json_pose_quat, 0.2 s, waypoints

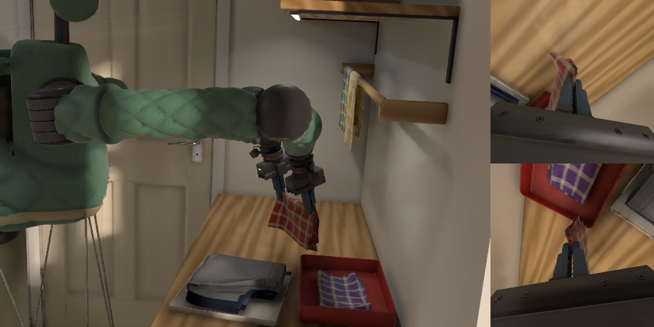R 771 -58 999, 27 7 -96, -90 -33 -28, 4. L 722 111 998, 27 6 -96, 90 33 28, 3. Base. Camera 250 -1641 1529, 19 95 -23, 98 -18 5
{"right": {"position": [0.771, -0.058, 0.999], "rotation": [0.109, -0.809, 0.570, -0.090], "gripper": 0.004}, "left": {"position": [0.722, 0.111, 0.998], "rotation": [0.094, 0.571, 0.809, 0.105], "gripper": 0.003}, "base": [0.000, 0.000, 0.000]}

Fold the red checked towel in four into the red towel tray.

{"right": {"position": [0.756, -0.138, 0.999], "rotation": [0.127, -0.741, 0.647, -0.127], "gripper": 0.006}, "left": {"position": [0.740, 0.036, 0.999], "rotation": [0.129, 0.647, 0.741, 0.125], "gripper": 0.005}}
